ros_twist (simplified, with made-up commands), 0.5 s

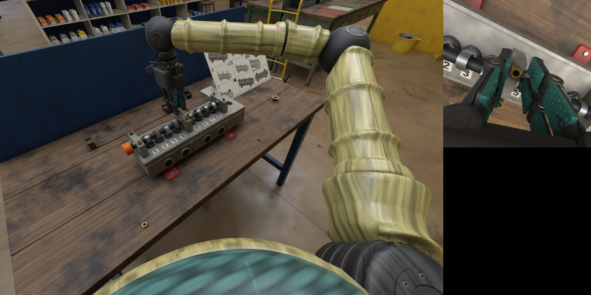R 718 -99 179, 1 0 -100, 49 -87 0, 24. Base. Camera 124 -31 572, 63 -26 -73, -38 -92 0

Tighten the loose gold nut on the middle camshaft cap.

twist: {linear: {x: -0.001, y: 0.000, z: 0.000}, angular: {x: 0.00, y: 0.00, z: -0.01}}
gripper: {position: 0.000}
cmd_vel: {linear: {x: 0.000, y: 0.000}, angular: {z: 0.000}}
